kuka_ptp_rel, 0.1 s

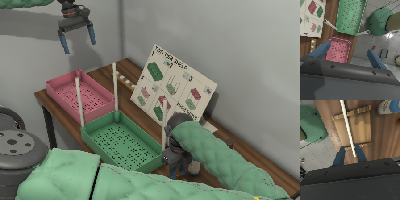R joints 71 43 -98 116 68 -77 -12, 624 -122 885, -1 0 -100, 100 -3 -1, 32. L joints 54 81 -54 117 99 -83 -56, 620 458 1126, 0 -30 -95, -100 0 0, 110. Torso joints 810. Base. Camera -27 -769 1879, 51 62 -60, 78 -63 0

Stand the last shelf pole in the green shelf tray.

R: PTP_REL {A1 -1.15, A2 -1.14, A3 -1.11, A4 -1.70, A5 -1.40, A6 1.52, A7 0.23}
L: PTP_REL {A1 -0.07, A2 0.01, A3 -0.05, A4 0.05, A5 -0.08, A6 0.11, A7 0.01}
SET_torso({t1 1.3})
